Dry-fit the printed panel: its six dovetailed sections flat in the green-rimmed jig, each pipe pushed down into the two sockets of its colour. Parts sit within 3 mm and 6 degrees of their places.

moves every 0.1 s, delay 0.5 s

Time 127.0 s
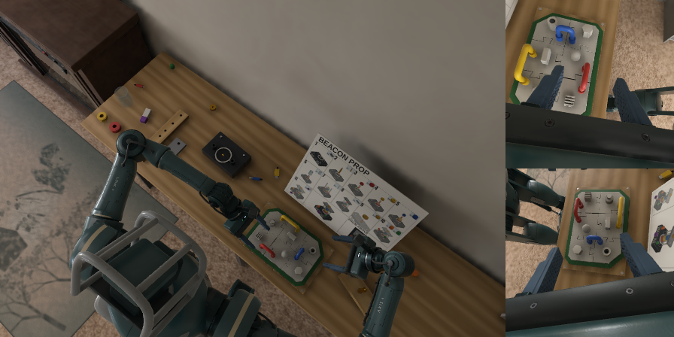C568 R553774298435571527537500593076e562763219 L503791311556571456437501423075e407741371

hold
hold
hold
hold
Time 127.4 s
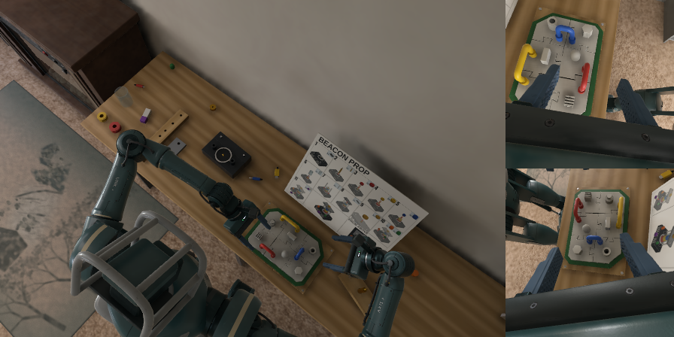C568 R553774298435571527537500593076e562763219 L503792311555571456437501423076e407741371

hold
hold
hold
hold
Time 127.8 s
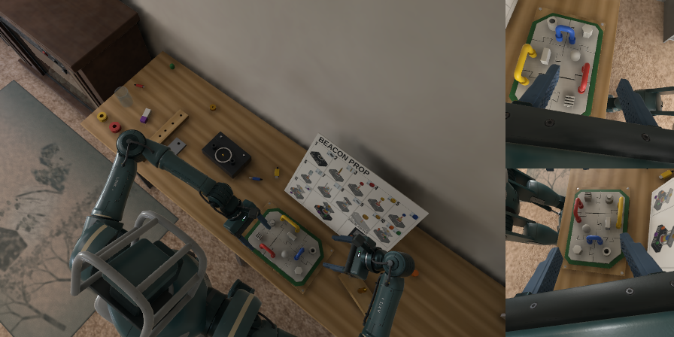C568 R553774298435571527537500593076e562763219 L503791311555571456437501423076e407741371

done
